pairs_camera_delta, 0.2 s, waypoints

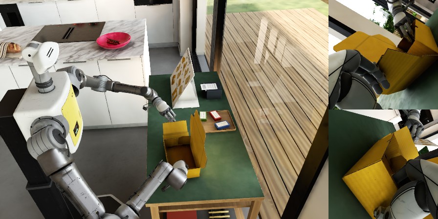R 108 340 1370, 44 52 73, -22 -73 65, 3, tips 17 42 132, 26 62 134, 6 62 134, -11 47 60. L 52 80 1624, 61 75 23, -25 -9 96, 34, tips 14 -25 134, 25 -76 135, 7 -76 135, -11 -43 72. Base. Camera 1967, -5 -79 -61

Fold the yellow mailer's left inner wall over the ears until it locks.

R: position x=+0 y=+5 z=+3 rotation rx=+0.4 ry=-0.7 rz=+0.4 grip=-3 thumb thumb_x=+4 thumb_y=+33 thumb_z=-17 index index_x=-2 index_y=-14 index_z=-6 middle middle_x=-1 middle_y=-15 middle_z=-8 ring ring_x=+0 ring_y=+0 ring_z=+0 | L: position x=+7 y=+4 z=-36 rotation rx=-0.5 ry=+7.5 rz=+4.3 grip=+1 thumb thumb_x=+0 thumb_y=+0 thumb_z=+0 index index_x=+0 index_y=+0 index_z=+0 middle middle_x=+0 middle_y=+0 middle_z=+0 ring ring_x=+0 ring_y=+0 ring_z=+0 | base forward=+0 left=+0 turn_left=+0.0
